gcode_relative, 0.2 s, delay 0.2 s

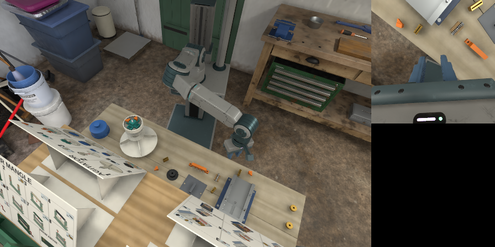R 585 301 137, 0 0 -100, 52 -86 0, 28. Camera 1052 182 956, -57 -13 -81, -24 97 2

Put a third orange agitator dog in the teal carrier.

G91 G1 X2.0 Y34.2 Z-21.0 A0.3 B0.3 C-3.5 S28.1
